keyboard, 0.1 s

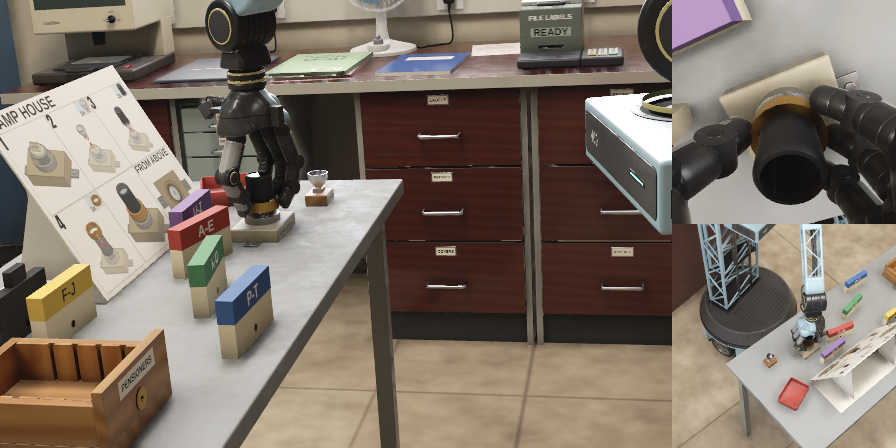R -161 475 1721, 0 100 0, 62 0 78, 51, tips 0 -35 175, 30 27 177, 0 40 178, -30 26 177. Camera 1337, -2 29 96, 100 8 0

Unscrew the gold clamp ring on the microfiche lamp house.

> q11 x15
